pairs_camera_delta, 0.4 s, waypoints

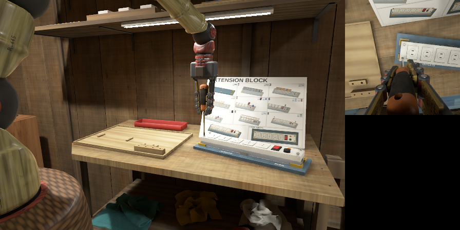R 121 -21 895, 3 98 21, 87 8 -49, 27. Base. Camera 1130, -2 -98 -21

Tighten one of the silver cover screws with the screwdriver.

position x=+0 y=-3 z=-1 rotation rx=+0.1 ry=+0.0 rz=-0.2 grip=-27 | base forward=+0 left=+0 turn_left=+0.0
